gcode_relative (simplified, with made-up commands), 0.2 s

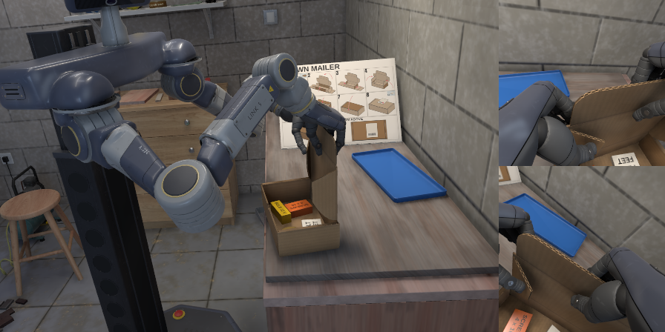R 508 7 1030, -7 16 -98, 88 48 1, 0, tips 15 40 124, 21 51 126, 2 50 124, -13 49 122, -28 49 109. L 478 82 1004, 25 -66 -71, -93 -36 0, 16, tips 13 -21 124, 21 -52 126, 4 -52 125, -12 -52 122, -28 -90 109. Base. Camera 616 -857 1390, -29 87 -41, 96 28 -9

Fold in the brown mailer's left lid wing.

T2 G91 G1 X0.4 Y-0.6 Z-0.5 A0.0 B0.0 C0.0 S0.0
T2 M100 (thumb) 2.2 -27.2 -11.0
T2 M100 (index) -0.9 14.5 -7.7
T2 M100 (middle) 0.0 7.5 -4.2
T2 M100 (little) -0.3 1.2 -0.1
